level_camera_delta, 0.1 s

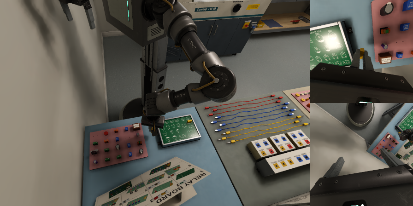R -285 300 625, 0 100 0, 88 0 -47, 110. L 22 746 375, 0 100 0, -99 0 17, 10. Camera 813, 4 80 60, 100 -5 0

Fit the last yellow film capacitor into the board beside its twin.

R500500500500500500500 L553499510500447500498
